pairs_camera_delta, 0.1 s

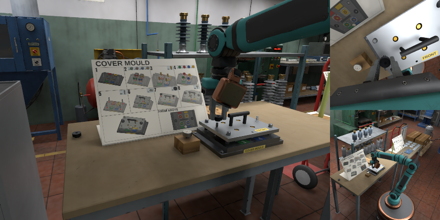R 171 20 666, -1 96 29, 99 -3 14, 29. Base. Camera 315, 1 -95 -30

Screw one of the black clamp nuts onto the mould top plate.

position x=+0 y=+3 z=+0 grip=-9
